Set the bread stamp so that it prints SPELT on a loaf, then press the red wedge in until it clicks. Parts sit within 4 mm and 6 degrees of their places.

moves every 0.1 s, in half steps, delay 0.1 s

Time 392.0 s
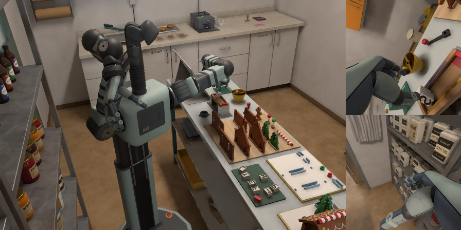C532 R466606423560575472443516419081t513490603i518589604m503590605r489590602e441603510 L565729693500596529405509471028t513489605i513433606m505464562r492466555e557662621

hold
L496498500494490497500
R496500500 L494500503486480497500
L493502505482474494500
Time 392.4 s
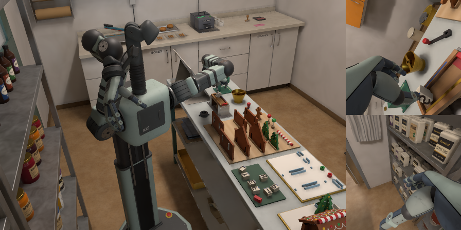C532 R466607422560575472443516419081t513490603i518589604m503590605r489590602e441603509 L564729693500597526407509466027t513488605i513433606m505464562r492466555e557662621

L491502507483472492500t500498500i500502500
L491500507483472492500t500497499i500503499
L489500507483470492500t500492499i500509499m500500498r500500499
L489500505483470490500t500498500i500501500m500499500r500500501
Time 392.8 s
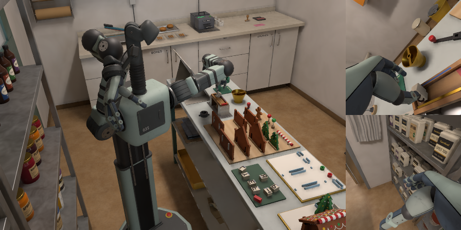C532 R466606423560575472443516419081t513490603i518589604m503590605r489590602e441603510 L563729694501599511418507443022t513485604i513437605m505464562r492466555e557662622

L490500503485470489500m500500501
L489502505485472487500m500500501r500500501
L491502505485472487500
L491502505487470487500
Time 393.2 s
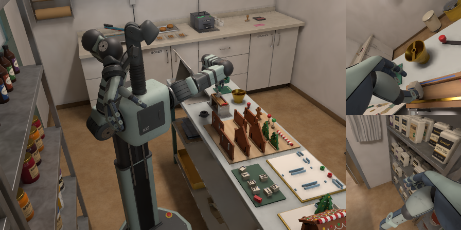C532 R466606423560575472443516419081t513490603i518589604m503590605r489590602e441603510 L561730695509600500434506425023t513485605i513436606m505463563r492466556e557662622

L490500503487470485500
L490500503487472485500
L489502505489472485500
L489502505490470483500
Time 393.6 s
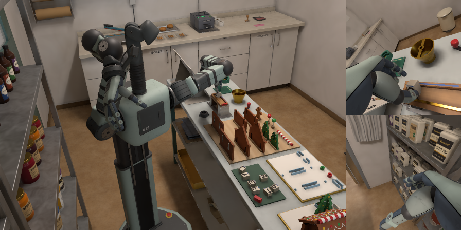C532 R466606423560575472443516419081t513490603i518589604m503590605r489590602e441603510 L560731696521598494454505412023t513485605i513436606m505463562r492466556e556662623

L490502503492470483500
L490502503494472483500
L490502503494472481500
L490502501494470481500
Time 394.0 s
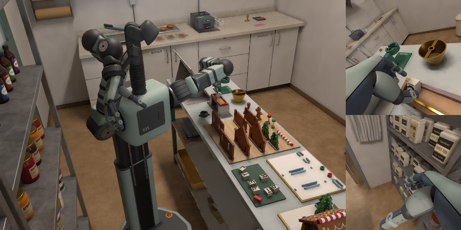C532 R466606423560575472443516419081t513490603i518589604m503590605r489590602e441603510 L559731697535593495476504403023t513485605i513436606m505463562r492466556e557661622

L488502501494470481500
L490502503496470482500
L490502501498472482500
L490502501498472480500
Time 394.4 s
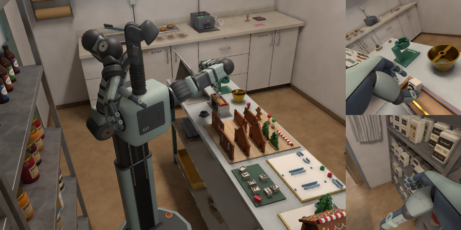C532 R466606423560575472443516419081t513490603i518589604m503590605r489590602e441603510 L558732697549587501499502400023t513485605i513436606m505463562r492466556e558658620

L490502501500470480500e501480490
L490502501502470482500e501480492
L492502501502472482500e501482492
L492502501501478486500
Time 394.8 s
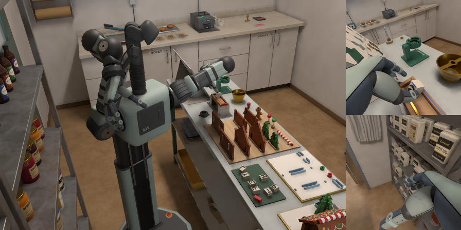C532 R466606423560575472443516419081t513490603i518589604m503590605r489590602e441603510 L557732698559579514522501402023t513485605i513436606m505463562r492466556e558655618

L494502499501486490500
L496500500501492494500
hold
hold
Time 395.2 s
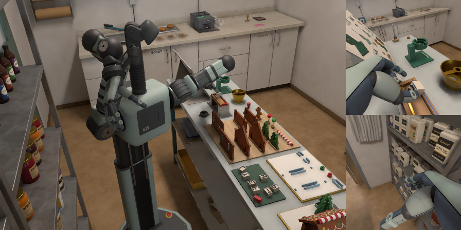C532 R466606423560575472443516419081t513490603i518589604m503590605r489590602e441603510 L556733698562576519529500404023t513485605i513436606m505463562r492466556e558653617

hold
hold
hold
L496500502
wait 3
L500512502
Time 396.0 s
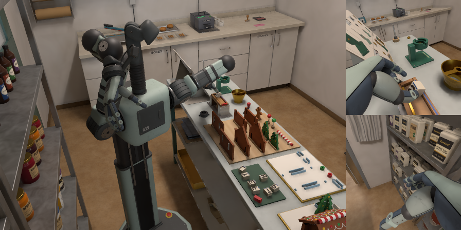C532 R466606423560575472443516419081t513490603i518589604m503590605r489590602e441603510 L556733698562577518529500404023t513485605i513436606m505463562r492466556e558654618

L504526502
L506530503
L504526502500502500500
L502522500
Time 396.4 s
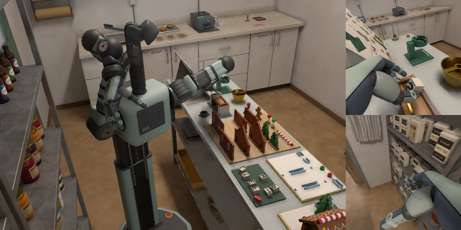C532 R466606423560575472443516419081t513490603i518589604m503590605r489590602e441603510 L557737698562577519529500404023t513485605i513436606m505463562r492466556e557656619

L502518500
L500510500
hold
hold
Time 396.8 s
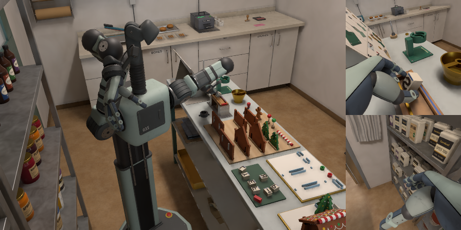C532 R466606423560575472443516419081t513490603i518589604m503590605r489590602e441603510 L558742698562577518528500404023t513485605i513436606m505463562r492466556e557658621

Lt500497500i500502500
Lt500494500i500505500
Li500506500
Lt500495500i500506500
Lt500495500i500506500
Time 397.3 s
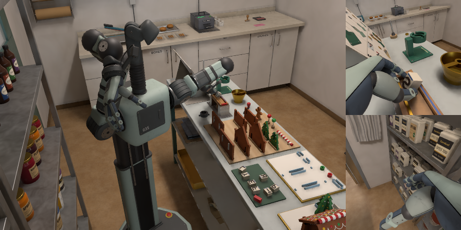C532 R466606423560575472443516419081t513490603i518589604m503590605r489590602e441603510 L558742698562577518528500404014t513479605i513441606m505463562r492466556e557658621

Lt500495500i500506500
Lt500495500i500506500
Lt500496499i500505499r500500499
Lt501490496i502511496m500500498r500500498
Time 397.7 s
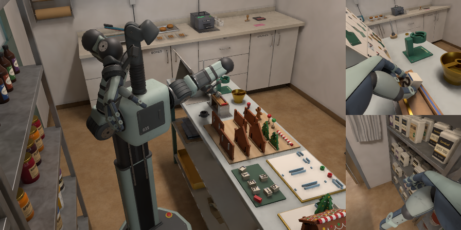C532 R466606423560575472443516419081t513490603i518589604m503590605r489590602e441603510 L558742698562577518528500404011t513477605i513444606m505463562r492466556e557658621

Lt501483494i503517493m500500497r500500497
hold
Lt501482495m500500497r500500498
Li502516495m500500497r500500498
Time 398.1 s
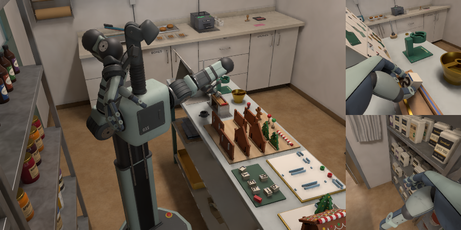C532 R466606423560575472443516419081t513490603i518589604m503590605r489590602e441603510 L558742698562577518528500404009t512477604i513446605m505463559r492466553e557658621

Lr500500498
Lm500500497r500500498
L496496500
L498482500500500504500m500500498r500500498
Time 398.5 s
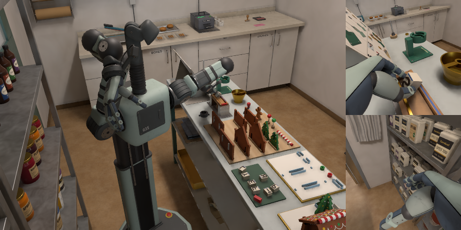C532 R466606423560575472443516419081t513490603i518589604m503590605r489590602e441603510 L558741698562577518528500404009t512476604i513445605m505463556r492466551e557657621

L498466502497500510500m500500498r500500498
L498468502494498522500
L500476504491498529500
L502484504489500533500m500499498r500499499
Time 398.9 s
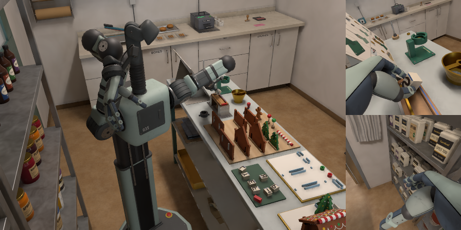C532 R466606423560575472443516419081t513490603i518589604m503590605r489590602e441603510 L558736699549586515528500404009t512476604i513445605m506463554r492466549e558653616

L501490506489500537500
L501494506491500537500
L501494506491500535500
L499496506489500535500r500499499
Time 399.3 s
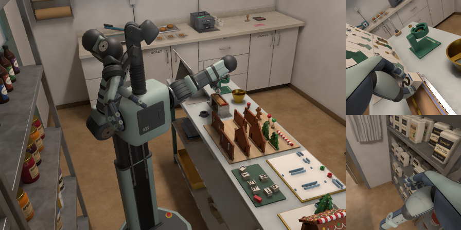C532 R466606423560575472443516419081t513490603i518589604m503590605r489590602e441603510 L558735700524597507528500404010t512476604i513445605m506462552r492465548e560652613

L500496504489500537500
L500496504489500537500
L501496506489498535500
L499498506491498535500
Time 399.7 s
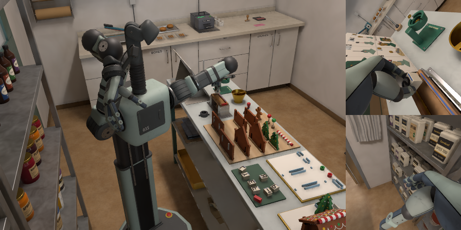C532 R466606423560575472443516419081t513490603i518589604m503590605r489590602e441603510 L558734700499600500528500404010t512476604i513445605m506462552r492464547e560654613

L499498506491500535500
L500496504491500529500
L498498502494500520500
hold
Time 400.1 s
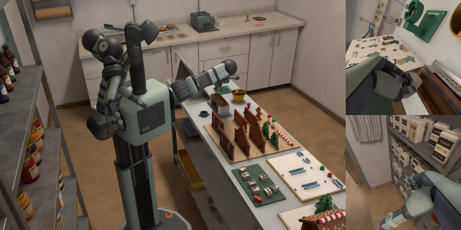C532 R466606423560575472443516419081t513490603i518589604m503590605r489590602e441603510 L558734701474596493528500404010t512476604i513445605m506462552r492464547e560659616

hold
L496498500500500500500
hold
L496500502
L496510502501500494500
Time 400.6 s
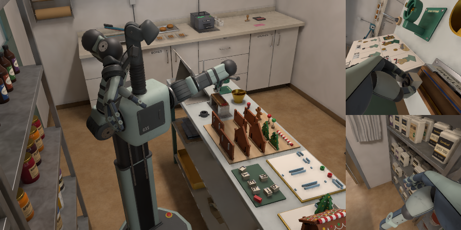C532 R466606423560575472443516419081t513490603i518589604m503590605r489590602e441603510 L557734701473596492528500404010t512476604i513445605m506462552r492464547e560659616

L494520501503502490500
L494522501
L496520502502500498500
L498520500
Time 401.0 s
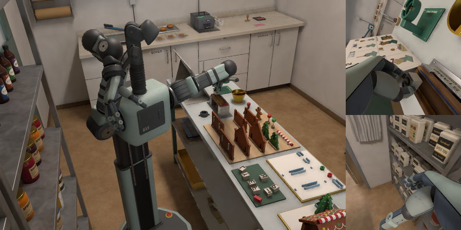C532 R466606423560575472443516419081t513490603i518589604m503590605r489590602e441603510 L557738702477597494528500404010t512476604i513445605m506462552r492464547e560660617

L496516502t503483494
L496510504
L495506506t502487496i502513496
Lt500496499i501505499
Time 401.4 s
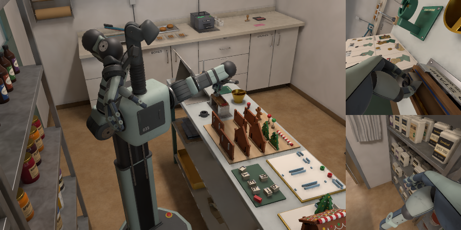C532 R466606423560575472443516419081t513490603i518589604m503590605r489590602e441603510 L557741702477597494528501404009t514476604i513445605m506462552r492464547e559662618

Lt499500500i500499500
Lt499501500
Li500499500
Lt500501500
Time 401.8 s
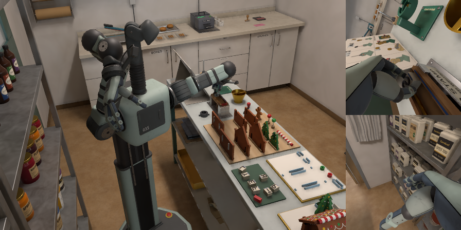C532 R466606423560575472443516419081t513490603i518589604m503590605r489590602e441603510 L557742702477597494528501404012t513478604i513443606m506462552r492464547e559662618

Lt500503500i500498500
Lt500507500i500493500m500501503r500501502
Li500492500m500501506r500501504
Lt500504500i500495500m500501507r500501504
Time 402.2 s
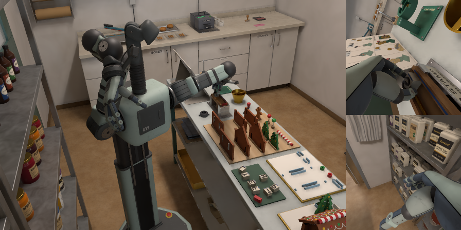C532 R466606423560575472443516419081t513490603i518589604m503590605r489590602e441603510 L557742702477597494528501404020t513483604i513438606m506463555r492465549e559662618

Li500499500m500501506r500501505
Li500501500m500500504r500501504
Lm500500503r500501504
Li500501500
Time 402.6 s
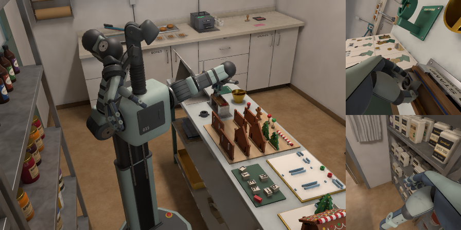C532 R466606423560575472443516419081t513490603i518589604m503590605r489590602e441603510 L557742702477597494528501404021t512484604i513437606m506464562r492466555e559662618

hold
hold
L498488500
L498478500
L496470500
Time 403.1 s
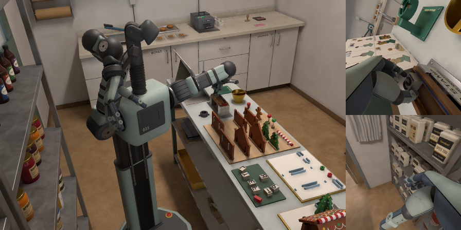C532 R466606423560575472443516419081t513490603i518589604m503590605r489590602e441603510 L557739703477597494528501404021t512484604i513437606m506464562r492467555e560661617

L498462496500500498500
L510452479507504493500
L526446460515508487500
L540456437520514482500
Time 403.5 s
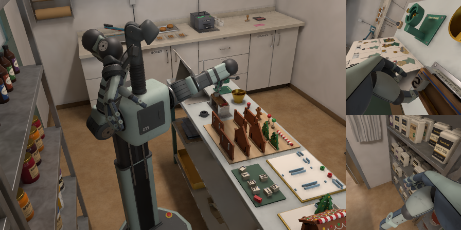C532 R466606423560575472443516419081t513490603i518589604m503590605r489590602e441603510 L560730698482598500525505403021t512484604i513437606m506464562r492467555e562654609

L550470420522518478500t500501500i500499500
L552476410520520478500t500504500i500496500
L552480410518520478500
L550480410516522475500
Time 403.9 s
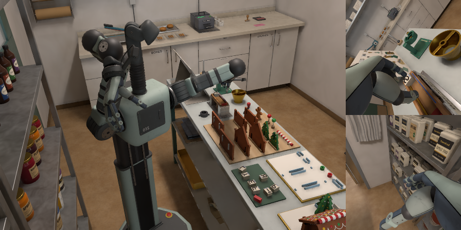C532 R466607422560575472443516419081t513490603i518589604m503590605r489590602e441603510 L573724680501598518512517402025t512487604i513434606m506464562r492467555e565647586

L549480408514524475500
L545480406512524477500
L543480406510524479500
L543480402508524479500
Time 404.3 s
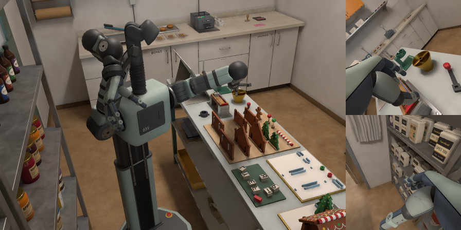C532 R466606423560575472443516419081t513490603i518589604m503590605r489590602e441603510 L583720662519595525500526403027t512488604i513433606m506464562r492467555e563643571

L539480403506524480500
L537478403504524482500e465496420
L535478403501524484500e461498422
L531480400499524486500
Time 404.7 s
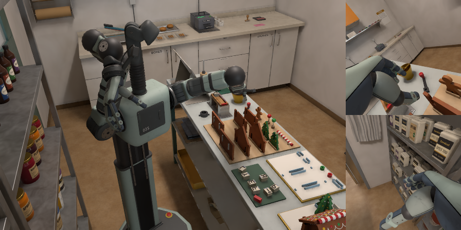C532 R466606423560575472443516419081t513490603i518589604m503590605r489590602e441603510 L594715637539589523484531406027t512488604i513433606m506464562r492467555e554641548

L529480400497524488500
L525480400497522490500
L523482400497522494500
L522484398496522496500
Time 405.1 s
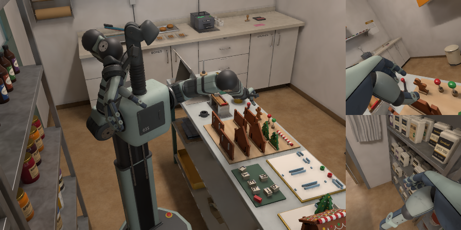C532 R466606423560575472443516419081t513490603i518589604m503590605r489590602e441603510 L601711615549586514470531410027t512488604i513433606m506464562r492467555e543638535

L520488395494520497500
L518490395494520501500
L516492395495520506500e441494464
L512496395495518508500e446484477
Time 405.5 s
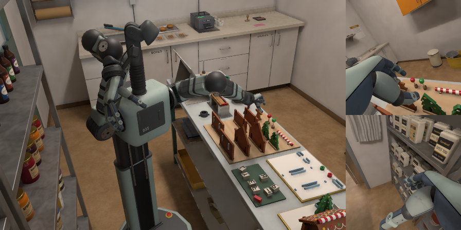C532 R466606423560575472443516419081t513490603i518589604m503590605r489590602e441603510 L605709591550587503456528415027t512488604i513433606m506464562r492467555e530636526

L508498392497518510500e458462502
L508498394499516514500e470452519
L506504396499516516500e482458524
L502516396500516518500e498470524
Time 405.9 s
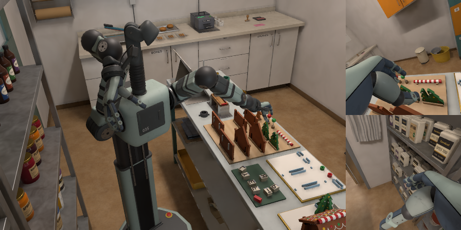C532 R466607422561575472443516419081t513490603i518589604m503590605r489590602e441603510 L607709569542591497445523420027t512488604i513433606m506464562r492467555e523629528

L499528398504516518500e507492511
L499538401504514520500e507516491
L495546403506514523500e513528485
L493550405508514523500e520532484
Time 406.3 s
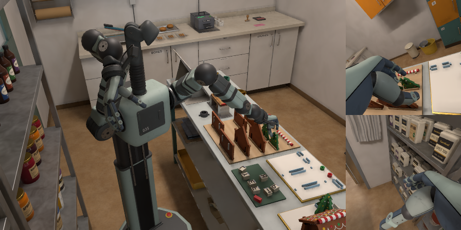C532 R466607422560575472443516419081t513490603i518589604m503590605r489590602e441603510 L606717544525597496431515429027t512488604i513433606m506464562r492467555e524628529

L491552407510512521500e518542478
L488552409512514523500e513552469
L487552406514514523500e511562467
L485552404518514524500e511572467
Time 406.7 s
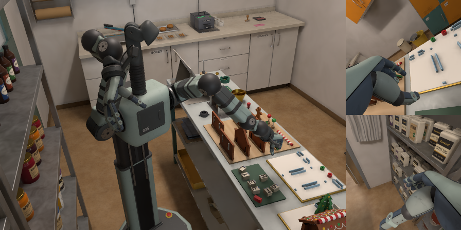C532 R466606423560575472443516419081t513490603i518589604m503590605r489590602e441603510 L604729522507600504423508437027t512488604i513433606m506464562r492467555e527639523

L484552408520514526500e511584467
L484554410520514526500
L483554420520512524500
L486552451513508515500
